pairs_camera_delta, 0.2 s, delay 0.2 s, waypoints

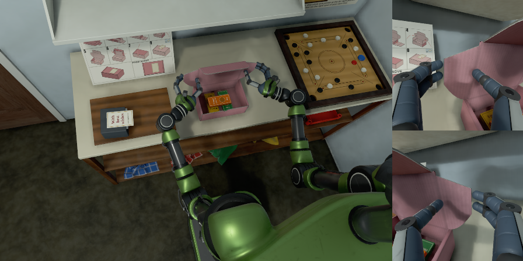R 263 -285 1183, -56 -79 26, 82 -50 28, 52, tips 0 -35 145, 12 34 146, -12 34 147. L -32 -227 1130, 12 -92 37, 99 14 4, 53, tips 0 35 145, 12 -34 146, -12 -34 147. Base. Camera 1900, 9 -37 -93

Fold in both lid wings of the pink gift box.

R: position x=-26 y=-7 z=+0 rotation rx=-0.6 ry=+2.1 rz=+5.2 grip=+1 thumb thumb_x=+0 thumb_y=-1 thumb_z=+0 index index_x=+0 index_y=+0 index_z=+1 middle middle_x=+0 middle_y=+0 middle_z=+1 | L: position x=+20 y=-16 z=+8 rotation rx=+0.4 ry=-2.0 rz=-5.1 grip=-1 thumb thumb_x=+0 thumb_y=+0 thumb_z=+0 index index_x=+0 index_y=+0 index_z=+0 middle middle_x=+0 middle_y=+0 middle_z=+0 | base forward=+0 left=-1 turn_left=+0.0
